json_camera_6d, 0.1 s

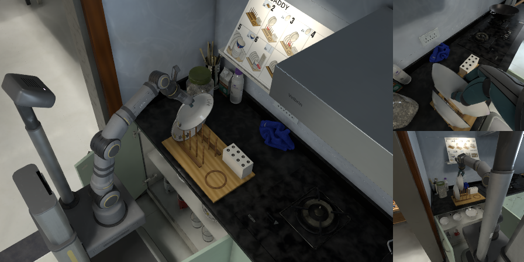R -34 -137 1678, 10 -3 99, 75 66 -6, 0, tips 11 36 103, 15 47 104, 2 45 104. Base. Camera 2323, 0 -64 -77
{"arm": {"position": [-0.034, -0.137, 1.678], "rotation": [0.656, -0.750, -0.086, 0.748, 0.661, -0.056], "gripper": 0.000, "thumb": [0.011, 0.036, 0.103], "index": [0.015, 0.047, 0.104], "middle": [0.002, 0.045, 0.104]}, "base": [0.000, 0.000, 0.000]}

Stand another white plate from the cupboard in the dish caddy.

{"arm": {"position": [-0.035, -0.132, 1.682], "rotation": [0.656, -0.750, -0.088, 0.749, 0.661, -0.056], "gripper": 0.000, "thumb": [0.010, 0.057, 0.093], "index": [0.017, 0.030, 0.096], "middle": [0.004, 0.036, 0.099]}, "base": [0.000, 0.000, 0.000]}
